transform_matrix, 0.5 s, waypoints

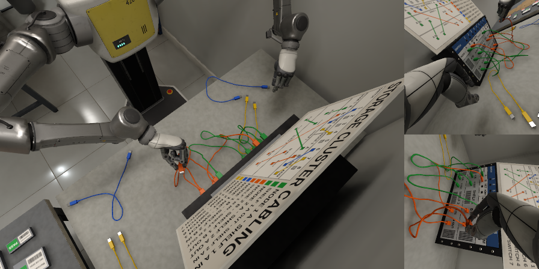R 640 -170 218, 63 -27 -73, 44 89 5, 2, tips 17 39 133, 19 67 136, 7 48 68, -11 47 60. L 623 348 193, 14 -21 -97, -66 71 -25, 11, tips 15 -31 134, 16 -70 135, 7 -47 80, -11 -43 71. Base. Camera 830 -220 941, -29 24 -93, 65 76 -1
right matrix: -0.640 0.444 0.627 0.640 0.359 0.895 -0.266 -0.170 -0.679 0.055 -0.732 0.218; gripper: 0.002; thumb: 0.017 0.039 0.133; index: 0.019 0.067 0.136; middle: 0.007 0.048 0.068; ring: -0.011 0.047 0.060
left matrix: -0.738 -0.662 0.135 0.623 -0.674 0.708 -0.211 0.348 0.044 -0.247 -0.968 0.193; gripper: 0.011; thumb: 0.015 -0.031 0.134; index: 0.016 -0.070 0.135; middle: 0.007 -0.047 0.080; ring: -0.011 -0.043 0.071
base: 0.000 0.000 0.000

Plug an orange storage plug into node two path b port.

right matrix: -0.728 -0.016 0.686 0.710 0.057 0.995 0.083 -0.128 -0.684 0.099 -0.723 0.224; gripper: 0.001; thumb: 0.013 0.072 0.117; index: 0.022 0.033 0.120; middle: 0.007 0.049 0.068; ring: -0.011 0.046 0.061
left matrix: -0.738 -0.662 0.135 0.623 -0.674 0.708 -0.210 0.348 0.043 -0.246 -0.968 0.192; gripper: 0.012; index: 0.016 -0.070 0.136; middle: 0.007 -0.047 0.079
